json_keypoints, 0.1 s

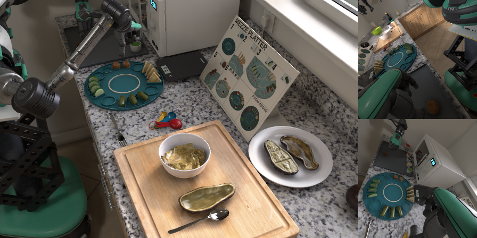R 471 -330 290, 0 0 -100, 50 87 0, 29, tips 16 16 107, 16 78 108, 6 43 75, -10 41 66, -21 39 59. L 405 210 86, -16 -1 -99, 3 100 -1, 30, tips 15 -16 124, 15 -78 125, 6 -43 74, -10 -40 66, -22 -39 59. Base. Camera 211 -1401 973, 29 68 -67, 92 -39 0
{"right": {"points": [471.3, -329.3, 409.9, 458.6, -351.2, 290.1, 483.1, -308.4, 289.8], "thumb": [15.6, 16.2, 107.2], "index": [16.4, 77.8, 107.7], "middle": [6.1, 43.2, 74.6], "ring": [-9.7, 40.6, 65.7], "little": [-21.4, 38.9, 59.3]}, "left": {"points": [423.9, 211.0, 204.3, 405.5, 235.0, 85.5, 403.8, 185.4, 86.1], "thumb": [15.2, -16.0, 124.3], "index": [14.5, -78.0, 125.5], "middle": [6.4, -43.1, 74.0], "ring": [-9.8, -40.0, 65.8], "little": [-21.5, -39.5, 59.0]}, "base": [0.0, 0.0, 0.000]}

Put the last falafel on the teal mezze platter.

{"right": {"points": [472.1, -330.0, 410.0, 459.5, -351.7, 290.1, 483.9, -309.2, 289.8], "thumb": [15.3, 16.8, 107.1], "middle": [6.1, 43.2, 74.2], "ring": [-9.7, 40.6, 65.0], "little": [-21.2, 38.9, 58.8]}, "left": {"points": [420.9, 222.1, 186.3, 401.9, 246.6, 67.8, 400.0, 197.1, 68.2], "thumb": [15.2, -15.4, 124.3], "middle": [6.4, -43.2, 74.1], "ring": [-9.8, -40.4, 65.5], "little": [-21.3, -39.5, 58.3]}, "base": [0.1, 0.0, 0.000]}
